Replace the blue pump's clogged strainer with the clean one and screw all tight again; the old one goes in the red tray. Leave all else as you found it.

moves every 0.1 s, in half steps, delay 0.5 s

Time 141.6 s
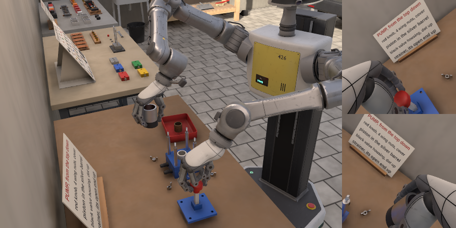C530 R477659511500600499407500464044t513519634i525576635m506582635r488576631e493574602 L512666432500600500594500535028t515473634i526429635m507429635r489453560e624601452

R553504453t501526494 Lt499466488
R533500470t501526494 Lt499466488
R513500490t501526494 Lt499466488
Rt501526494 Lt499466488
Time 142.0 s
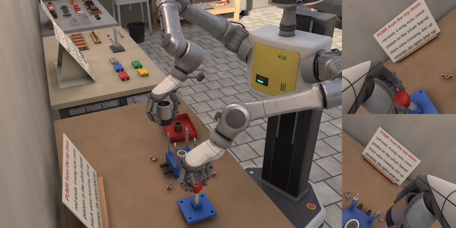C530 R491650496500600500407500463044t513519634i525576635m506582635r488576631e501571589 L512666432500600500594500535028t515473634i526429635m507429635r489453560e623601452

Rt501526494 Lt499466488
R500496503t500526494 Lt499466488
Rt500526494 Lt499466488
R500504503t500526494 Lt499466488
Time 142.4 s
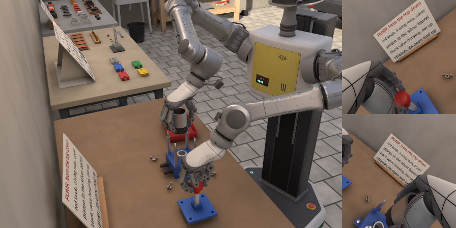C530 R502651485500600500407500463044t513519634i525576635m506582635r488576631e509572577 L512666431500600500594500535028t515473634i526429635m507429635r489453560e623601452

R502528504500502500500t500526494 Lt499466488
R502554504500504500500t500526494 Lt499466487i496519493
R500574503t500526494 Lt499466487
R500580503t500526494 Lt499466488
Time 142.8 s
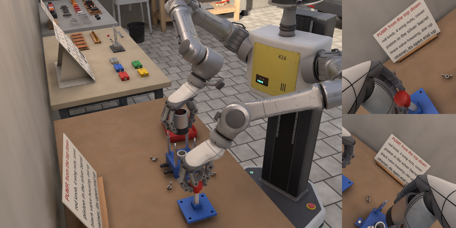C530 R503651485500600500407500463044t513519634i525576635m506582635r488576631e509572577 L512666432500600500594500535028t515473634i526429635m507429635r489453560e623601452

R500570503t500526494 Lt499466488i498518494
R500552503t500526494 Lt499466488
R500536506t500526494r501496499 Lt499466488
R502526504t500526494 Lt499466488
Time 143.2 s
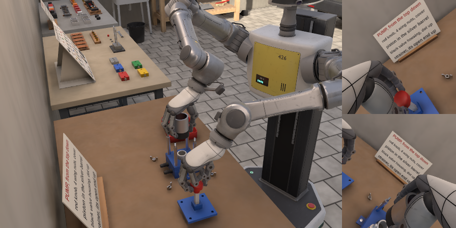C530 R503657485500600500407500464044t513519634i525576635m506582635r488576631e508575574 L512666432500600500594500535028t515473634i526429635m507429635r489453560e624601452

R502520504t500526494e504512485 Lt499466488
R500516503t500526494e503512487 Lt499466488
R500508503t500526494 Lt499466488
Rt500526494 Lt499466488
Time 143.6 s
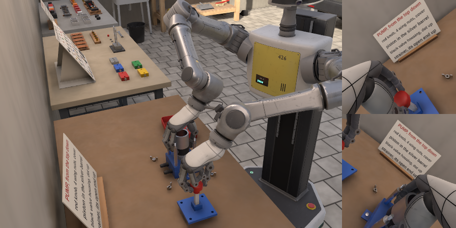C530 R503672484500600500407500464044t513519634i525576635m506582635r488576631e507582570 L512666432500600500594500535028t515473634i525429635m507429635r489453560e624601452

Rt499526494 Lt499466488
Rt499526494 Lt499466488
Rt499526494 Lt499466488
Rt499526494 Lt499466488
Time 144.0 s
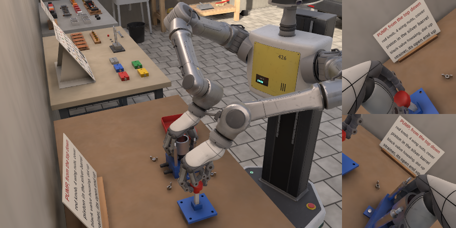C530 R503678485500600500407500464044t513519634i525576635m506582635r489576631e507584568 L512666432500600500594500535028t515473634i525429635m507429635r489453560e624601452

Rt499526494 Lt499466488
R499496504t499526494 Lt499466488
Rt499526494 Lt499466488
Rt499526494 Lt499466488
Rt499526494 Lt499466488
R502498504t499524495i498487497m500492498 Lt498466488
Rt499511498i499494499m500496499r500498500 Lt498466488
Rt500499500i500501500m500500501r500501500 Lt498466488
Rm500501500 Lt498466488
Ri500501500r500501500 Lt498466488
Rt500501500m500501500r500501500 Lt498466488
Rt500499500i500502500m500502500r500502500 Lt498466488
Rt499495500i500507500m500506500r500508500 Lt498466488
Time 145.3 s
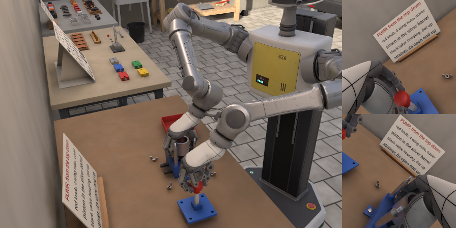C530 R503678485500600500407500464045t513518634i525576635m506582635r489576631e507585568 L512666432500600500594500535028t515473634i525429635m507429635r489453560e624601452

Rt499492500i499514500m500508500r500513500 Lt498466488
Ri499512500m500508500r500515500 Lt498466488
Rm500504500r500511500 Lt498466488
Rt500499500i500502500m500501500 Lt498466488
Rm500499500r500499500 Lt498466488
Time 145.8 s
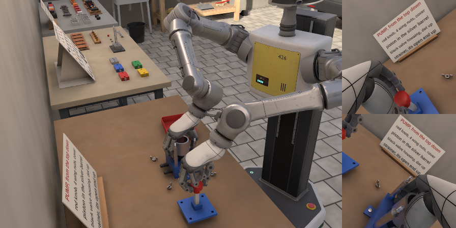C530 R503678485500600500407500464050t513516634i525579635m506585636r489579631e507585568 L512666432500600500594500535028t515473634i525429635m507429635r489453560e624601452

Rt500501500 Lt498466488
Lt498466488
R500484503r500499500 L500478503t498466488
R500462503 L500452503t498466488
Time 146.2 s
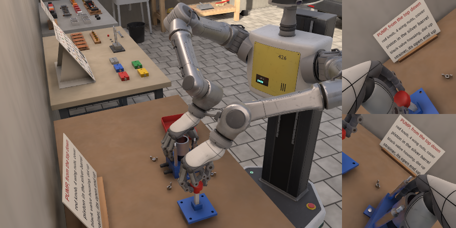C530 R503678485500600500407500464068t512508634i525592635m506594636r489596631e507585568 L512666432500600500594500535028t515473634i525429635m507429635r489453560e623601452

R502440504 L501424508t498466488
R500424506 L501406514t498466488e496462515
R502412504 L499402526t498466488e490458518
R499406504 L493404542t498466488e489458519
R489430517500498500500 L491418560t498466488e486460520
R473468538500496500500 L489432575t498466488e485464521
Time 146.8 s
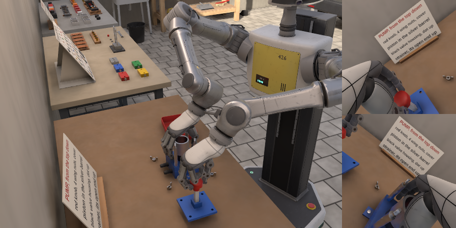C530 R503675485500600500407500464067t512509634i525593636m506593636r489594631e507583569 L512662431500600500594500535028t515473634i525429635m507429635r489453560e624599453

R458492559500490500500 L484446584t498466488e482470521
R444496576500488500500 L484454584t498466488e480472520
R435494586500486500500 L487466571t498466488e481478516
R435494589500486500500 L493476552t498466488e484486513
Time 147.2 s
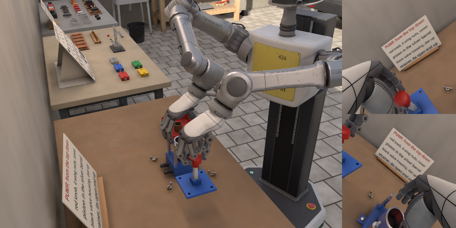C530 R503657485500600500407500464067t512509634i525593636m506593636r489594631e508575575 L511642436500600500594500535028t515473634i525429635m507429635r489453560e624590456

R436494588500486500500 L498486527t498466488
R436494588501486498500 L501494511t498466488
R436494588501484498500 Lt497466488
R436494588500484500500e476518600 Lt497466488
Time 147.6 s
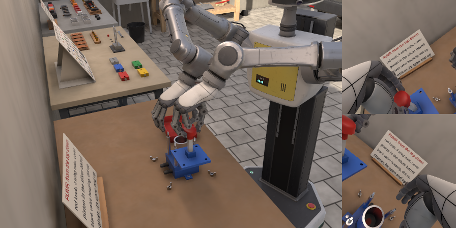C530 R494653496500600500409500459067t512509634i525593636m506593636r489594631e502571588 L508630452500600500594500535028t515473634i525429635m507429635r489453560e622582460

R436494588502486501500e483518598 Lt497466488
R436492588502486501500e485526595 Lt497466488
R439494582500486500500e487530589 Lt497466488
R446494573500488500500 Lt497466488
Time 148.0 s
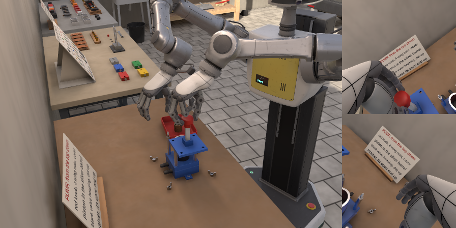C530 R480652514500600499414500449067t512509634i525593636m506593636r489594631e492572611 L507627459500600499594500535028t515473634i525429635m507429635r489453560e621580462

R461496556501492498500 Lt497466487
R475496536500494500500 Lt497466487
R487496518 Lt497466488
Lt497466488
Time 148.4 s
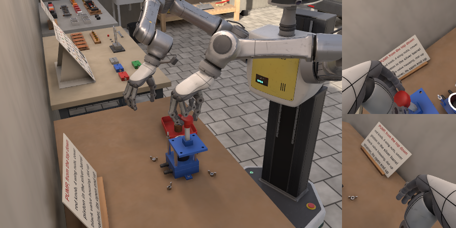C530 R466651533500600500421500439067t512509634i525593636m506593636r489594631e488576633 L507627459500600500594500535028t515473634i525429635m507429635r489453560e621580462

Lt497466488
Lt497466488
Lt497466487
Lt497466487
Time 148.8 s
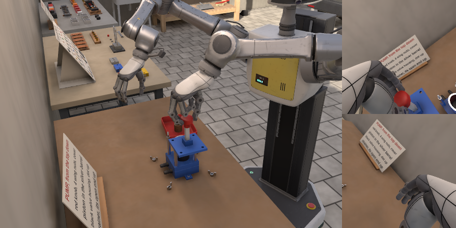C530 R456650546500600500425500434067t512509634i525593636m506593636r489594631e487581647 L507627460500600500594500535028t515473634i525429635m507429635r489453560e621580462

R504498501 Lt497466488
R506498500 L506496500t497466488
Lt497466488
Lt497466487
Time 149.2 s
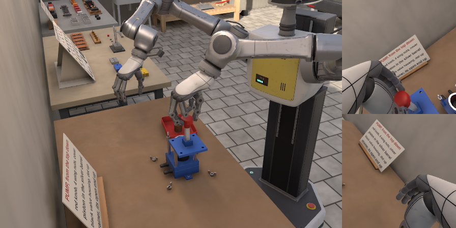C530 R455650546500600499425500433067t512509634i525593636m506593636r489594631e487582648 L507627459500600500594500535028t515473634i525429635m507429635r489453560e621580462

L503498500t497466487
Lt497466488
Lt497466488
Lt497466487
L503496505t497466487
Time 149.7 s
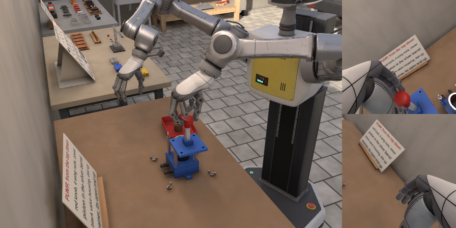C530 R456650546500600499425500433067t512509634i525593636m506593636r489594631e487581648 L507627459500600500594500535028t515473634i525429635m507429635r489453560e621580462

L499498526t497466487
L495498549t497466488
L491498569t497466488
L488498582t497466488
L489498585t497466487e468484523
L488500579t497466487e469484524
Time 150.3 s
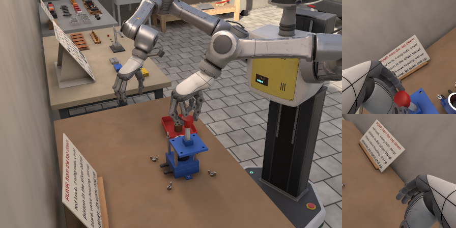C530 R456650546500600500425500433067t512509634i525593636m506593636r489594631e487581648 L507627460500600500594500535028t515473634i525429635m507429635r489453560e621580462

L494512560t496466487e471496515
L496522539t496466488e479506506
L501526517t496466488e487510500
L503524505t496466487
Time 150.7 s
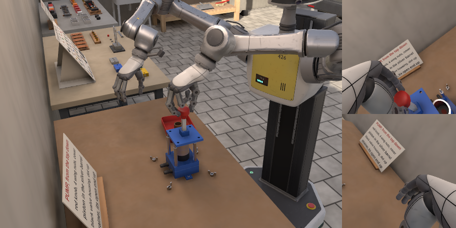C530 R456650546500600500425500433067t512509634i525593636m506593636r489594631e487581648 L504628475500600499594500535028t515473634i525429635m507429635r489453560e617578464

L503518500t496466487
L503512500t496466487
L503510500t496466488
L504510501t496466488
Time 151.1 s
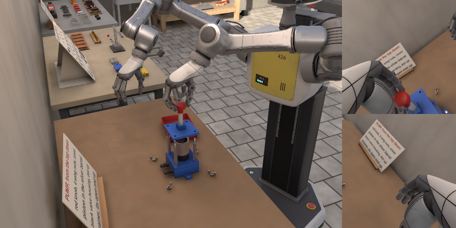C530 R455650546500600499425500433067t512509634i525593636m506593636r489594631e487582648 L502631487500600499594500535028t515473634i525429635m507429635r489453560e612576468

L506506500t496466487
L504500498t496466487
Lt496466487
Lt496466487
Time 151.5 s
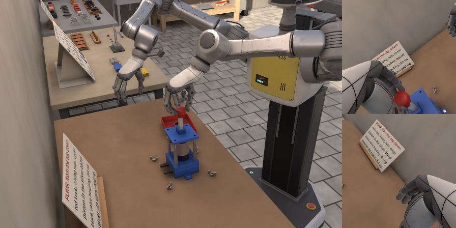C530 R456650546500600499425500433067t512509634i525593636m506593636r489594631e487582648 L502635487500600499594500535028t515473634i525429635m507429635r489453560e612577467

L503498500t496466487
L503504500t496466487
L503512500t496466488
L503514500t496466488
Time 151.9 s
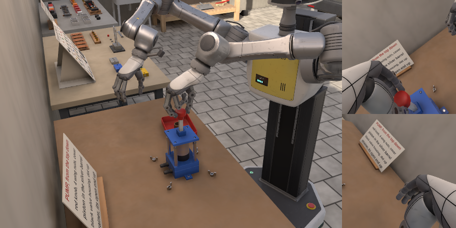C530 R456650546500600499425500433067t512509634i525593636m506593636r489594631e487582648 L502637487500600500594500535028t515473634i525429635m507429635r489453560e612578466

L504516501t496466487
L504522501t496466487
L504530501t496466487
L503528500t496466488
L503522500t496466488
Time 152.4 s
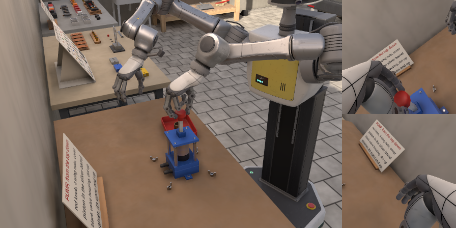C530 R456650546500600499425500433067t512509634i525593636m506593636r489594631e487582648 L502638487500600500594500535028t515473634i525429635m507429635r489453560e611579466

Lt496466487
Lt496466487
Lt496466487
Lt496466487
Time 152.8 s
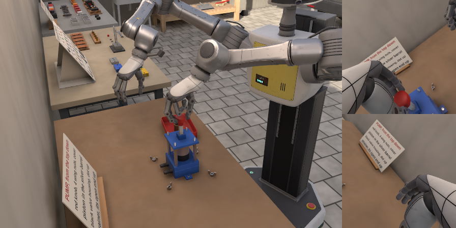C530 R456650546500600499425499433067t512509634i525593636m506593636r489594631e487582648 L502644487500600500594500535028t515473634i525429635m507429635r489453560e611582465

Lt496466487
Lt496466487
L504500498t496466488
Lt495466488
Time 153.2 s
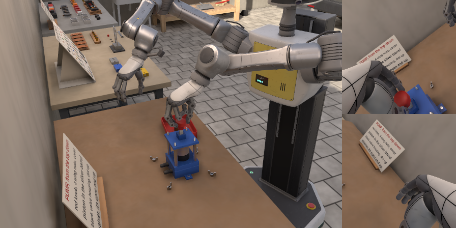C530 R456650546500600499425500433067t512509634i525593636m506593636r489594631e487582648 L502647487500600500594500535028t515473634i525429635m507429635r489453560e610583464

Lt495466487
Lt495466487
Lt495466487
Lt495466488
Lt497482496i499509498m500508497
Lt500499500i500501500m500501500
Lt500501500i500499500m500499500
hold
Li500499500m500499500
Lt500500499i500499500m500499500
Lt499504500i499495500m500495500
Lt499507500i499491500m500491500r500502505
L503498500t499508500i500489499m500489499
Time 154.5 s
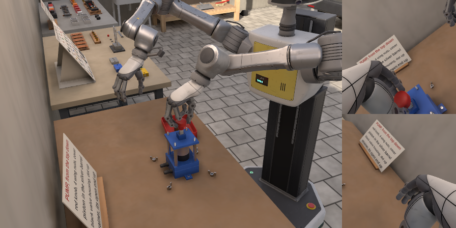C530 R456650546500600499425500433067t512509634i525593636m506593636r489594631e487582648 L502647487500600500594500535032t514475634i526427636m507427636r489453560e610583464

Lt499508500i500490500m500490500r500501506
Lt499508500i500491500m500491500r500501506
Li500495500r500501505
Lr500501504
hold
